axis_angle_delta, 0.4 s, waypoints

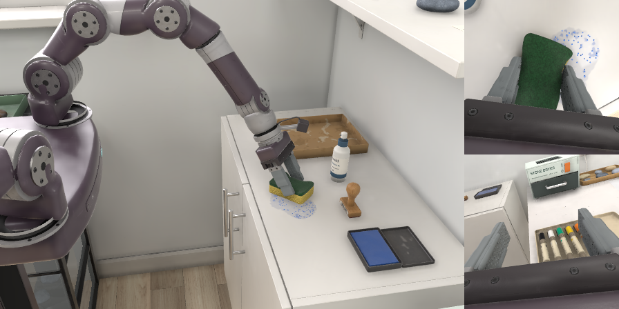R 224 -396 61, 99 -10 -7, -10 -99 -3, 94. L 590 57 29, 40 -29 -87, -60 -80 0, 54. Camera 303 -795 654, 14 84 -52, 99 -16 -1

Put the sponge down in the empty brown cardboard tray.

right position: -0.1 0.0 0.0; rotation: -0.70 -0.71 -0.02 0.1
left position: -3.9 -5.1 -0.2; rotation: 0.10 0.25 -0.96 1.7; gripper: 5.3
